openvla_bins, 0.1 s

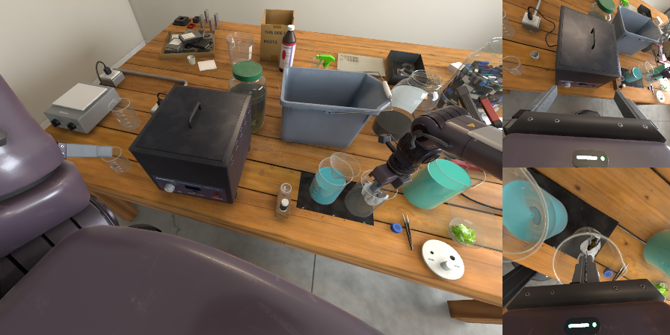R 406 65 671, -1 55 84, 94 -28 19, 2. L -324 -33 401, 40 -3 92, 92 7 -40, 110. Base. Camera 728, 0 -57 -82

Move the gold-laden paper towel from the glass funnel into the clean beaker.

128 133 135 126 128 128 7 128 128 128 128 128 128 255 128 128 128
